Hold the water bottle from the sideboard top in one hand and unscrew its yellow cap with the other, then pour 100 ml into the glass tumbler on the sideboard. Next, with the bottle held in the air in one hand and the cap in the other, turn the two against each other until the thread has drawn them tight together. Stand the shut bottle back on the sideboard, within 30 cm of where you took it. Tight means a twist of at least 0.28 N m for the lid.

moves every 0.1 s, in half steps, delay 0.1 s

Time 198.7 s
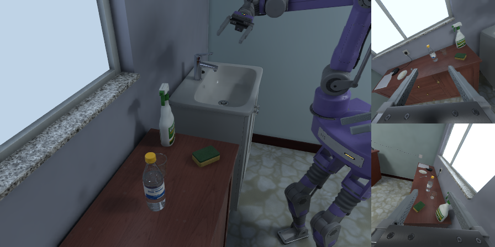C534 R539576507451529418413478544080e662542513 L596596387408535516528533590080e698547467

hold
R499502498 L492504502
R496504493501500498500 L482510503502500499500
R493506487503498495500 L461522502504500499500
R489508482502498493500 L439534504505498497500
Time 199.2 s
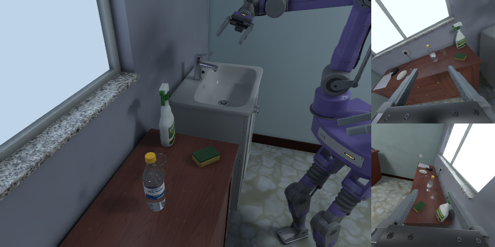C534 R538576506452531418412479543080e661542514 L592598388408535516528532591080e698545463

R485512473504498493500 L421542506507498496500
R483518467506498490500 L411548509510498497500
R479522460507498488500 L407552508510498497500
R476524455509498485500 L405552509509498496500
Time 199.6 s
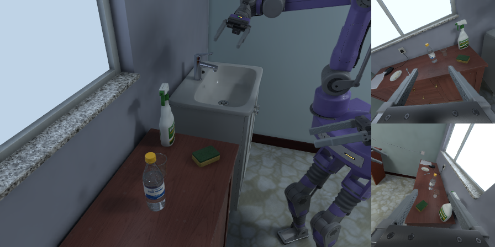C534 R534580499456538418410484541080e659542516 L573608389408536517528525593080e692542447

R473524451509496485500 L405550509507498496500
R473524451509496487500 L405550509507500496500
R473524453509498487500 L405552509508500498500
R473524453510498489500 L407552508510498497500
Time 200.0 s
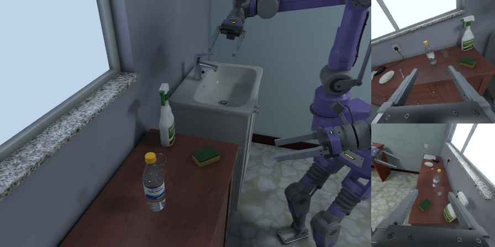C534 R529585488462547420408491538080e654542518 L552619391409537519528519594080e677544432

R473524453510498489500 L407550508510498497500
R473524453510498489500 L407550510508498498500
R474522455510498491500 L407550510508498498500
R477520461509498494500 L407550508508498498500
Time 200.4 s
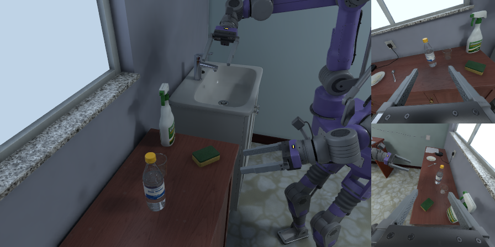C534 R523591478468556424407495536080e646543519 L531631393409537520527512596080e659550422

R481516468507500494500 L407550508508498498500
R487512474507500494500 L405550509508500500500
R491510482 L405550509508500500500
R493508487502500499500 L407550508508498500500
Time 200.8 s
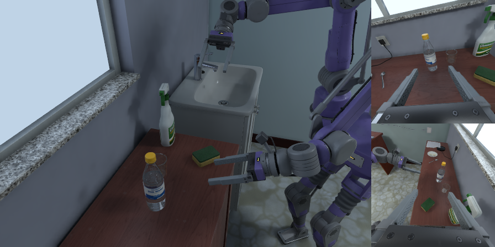C534 R520593472470561426406497535080e643544519 L513640394409536522526507596080e646559418

R496504493502500499500 L411546509508498500500
L418544509506498500500
L437534506504498501500
L460522504504500501500
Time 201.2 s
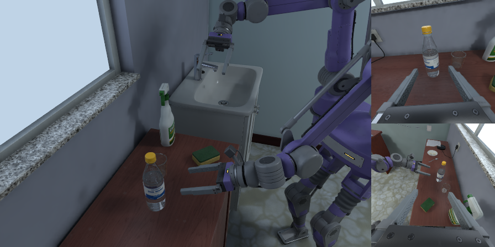C534 R519594471470562427406497535080e641544518 L494651396409535523525501597080e631573414

L480510501
L492504500
hold
hold
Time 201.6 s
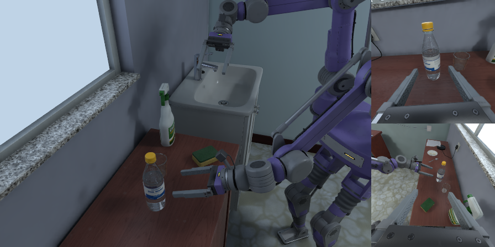C534 R519594471470561427406497535080e641544519 L490653396409534524525500597080e627578414

L498500501
L484506502
L467512507
L445520512
L430526518
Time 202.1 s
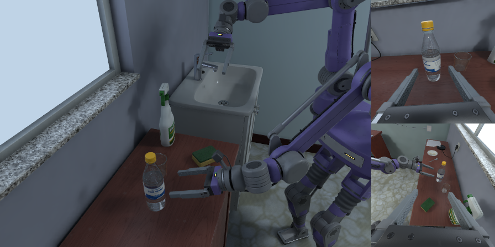C534 R519594471470561427406497535080e641544519 L485654397409534524525500597080e623583414

L425528520
L430526516
L445520512
L463514508
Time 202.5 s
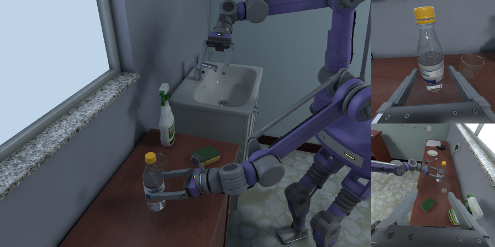C534 R519594471470562427406497535080e641544519 L470660401409534524525500597080e615598415

L479510506
L488506503
L494502502
hold
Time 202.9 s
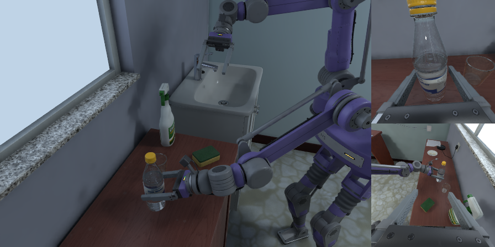C534 R519594471470561427406497535080e641544519 L465662401409534524525500597080e613602415

hold
L500500500500500500469
hold
hold
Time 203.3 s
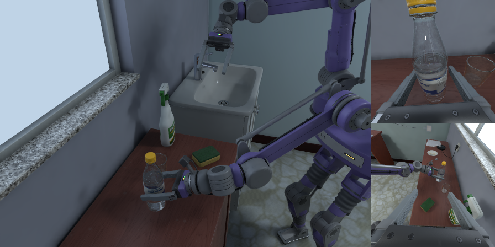C534 R519594471470561427406497535080e641544519 L465662402409534524525500597076e613602415

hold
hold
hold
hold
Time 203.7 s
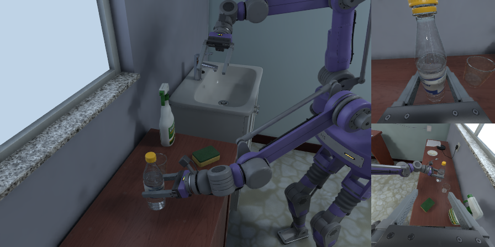C534 R519594471470561427406497535080e641544519 L465662401409534524525500597055e613602415

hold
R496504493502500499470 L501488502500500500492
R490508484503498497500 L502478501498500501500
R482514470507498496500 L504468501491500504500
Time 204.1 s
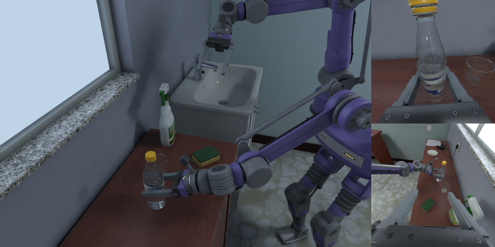C534 R518595469471563428406497535065e640545518 L465660402409534524525501597056e614601415

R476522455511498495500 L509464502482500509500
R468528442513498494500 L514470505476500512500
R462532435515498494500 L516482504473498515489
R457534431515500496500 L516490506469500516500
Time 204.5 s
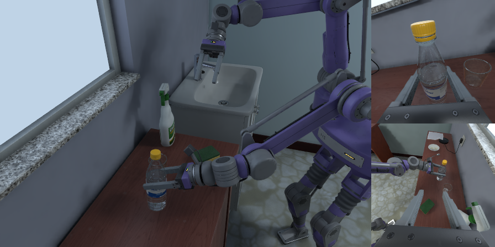C534 R512601458475570434406498533050e630548515 L468654402406529518524519595063e616593417

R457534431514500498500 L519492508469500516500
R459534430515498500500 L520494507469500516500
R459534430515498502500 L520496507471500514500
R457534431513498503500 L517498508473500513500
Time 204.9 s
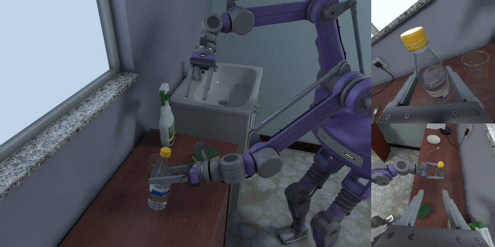C534 R504607444476577441405495531050e620553511 L471652404403522512521540589067e618589419

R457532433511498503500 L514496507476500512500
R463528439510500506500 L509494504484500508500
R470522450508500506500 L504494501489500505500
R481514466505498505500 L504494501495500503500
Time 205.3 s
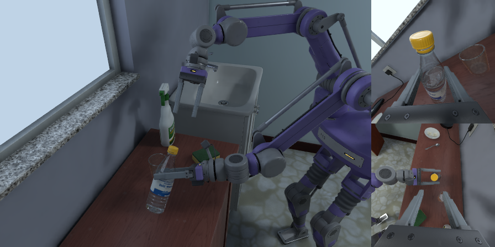C534 R494615429474581448405489530050e607564501 L474652405402517509517555582056e618587420

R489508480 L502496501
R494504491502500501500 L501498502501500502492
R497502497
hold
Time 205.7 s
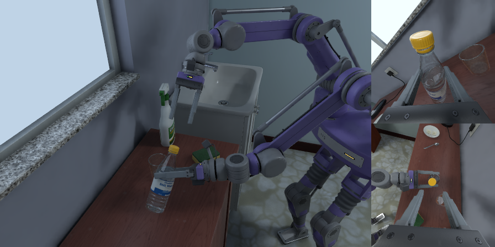C534 R493616426473582449405487529050e605567499 L474651405402515509516556581056e618587420

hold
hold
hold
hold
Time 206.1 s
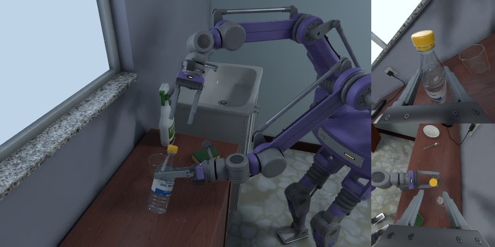C534 R493616426473582449405487529050e605567499 L474651405402515509516556581055e618587420

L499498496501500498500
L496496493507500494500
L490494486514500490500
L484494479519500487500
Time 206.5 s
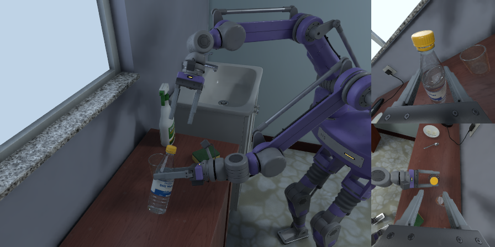C534 R493616426473582449405487529050e605567499 L473651404402518510518552584055e618587420

L481496474523500484500
L480496472524500481500
L480498472526500481500
L480500472526500481500
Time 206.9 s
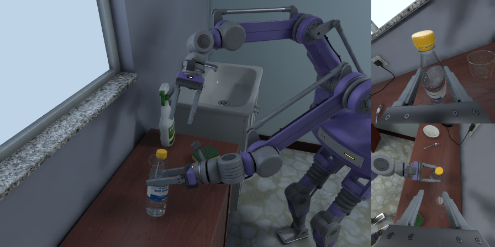C534 R493616426473582449405487529050e605567499 L469651398406531515525530592055e618591416

L481502474524500481504
L484502477523500484500
L489502482516500490500
L493502489509500494500
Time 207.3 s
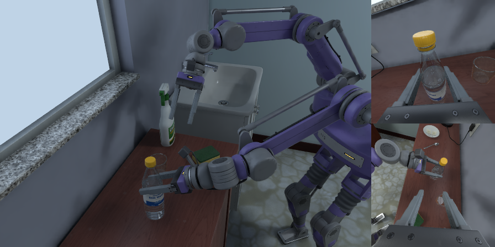C534 R493616426473582449405487529050e605567499 L465652393410538521527513595055e616597413

hold
hold
hold
hold
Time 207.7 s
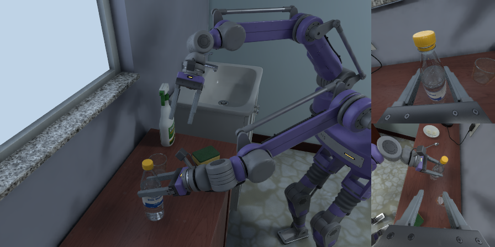C534 R493616426473582449405487529050e605567499 L465652392411540522528510596055e615600412

L502498499502500499500
hold
hold
hold
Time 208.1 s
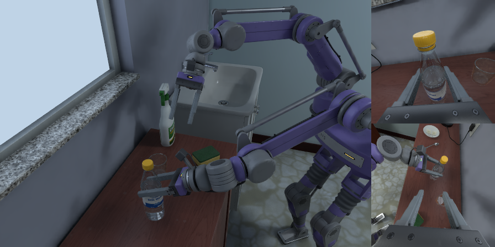C534 R493616426473582449405487529050e605567499 L465652392411540522528509596055e615600412

L501500502500500500525
hold
L500498500
hold
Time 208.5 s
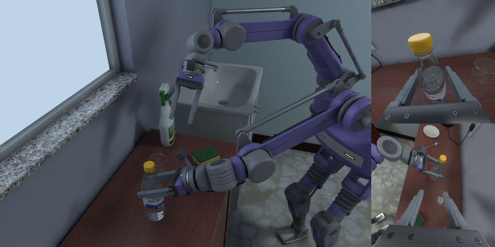C534 R493616426473582449405487529050e605567499 L465652392411540522528509596078e615600412

hold
hold
L504504499
L512508497502498501500
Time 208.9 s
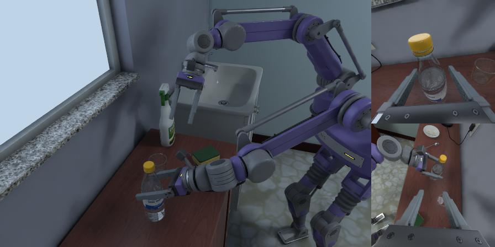C534 R493616426473582449405487529050e605567499 L465652392411540522528509596080e615600412

L523516492507496502500
L536524488513496503500
L538524488514496505500
L528518490509496504500
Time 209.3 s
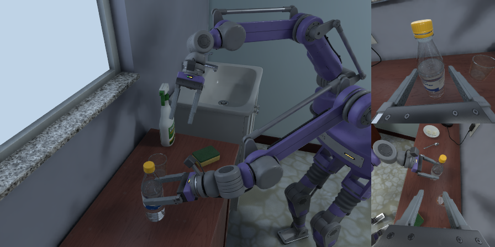C534 R493616426473582449405487529050e605567499 L472657390409535522524502597080e617596411

L515510496504498501500
L506506498502500499500
hold
hold
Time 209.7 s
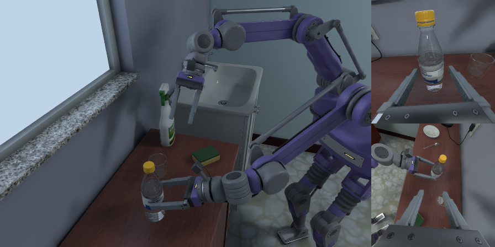C534 R493616426473582449405487529050e605567499 L474658390409534522524500597080e618595411

hold
L486506504
L475512507
L469516508
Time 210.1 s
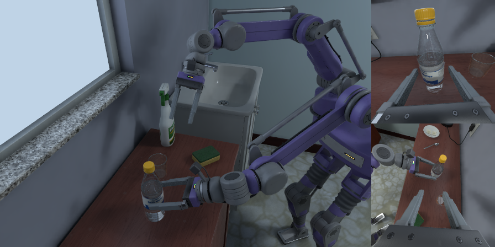C534 R493616426473582449405487529050e605567499 L472659390409534522524500597080e617596411

L469514506
L477510506
L486506504
hold
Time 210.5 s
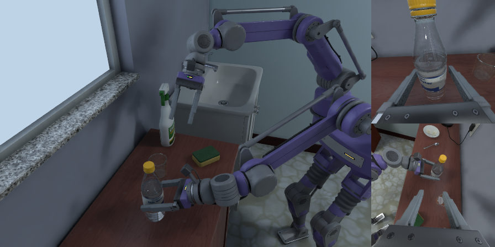C534 R493616426473582449405487529050e605567499 L466662391409535522524500597080e614605411

hold
L499500498500500500469
hold
hold
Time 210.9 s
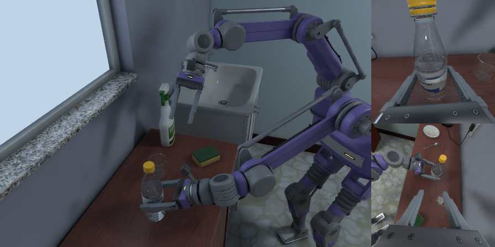C534 R493616426473582449405487529050e605567499 L466662391409535522524500597067e614605411

hold
hold
hold
L501490502
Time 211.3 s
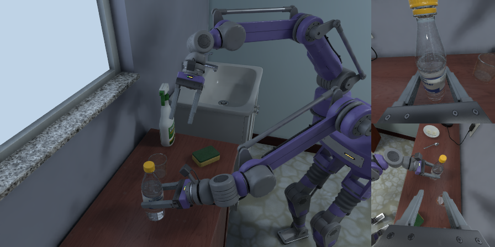C534 R493616426473582449405487529050e605567499 L466662391409534522524500597054e614605411

L503478503498500501493
L507464511491500504504
L513460519484500510500
L517468525477500514500
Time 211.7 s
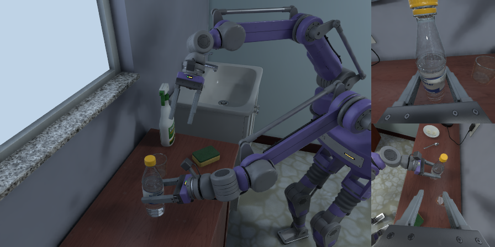C534 R493616426473582449405487529050e605567499 L467657393408533521524505597054e615601412

L517480525473500515500
L515490525471500514500
L515494525469502514500
L515494527469502516500
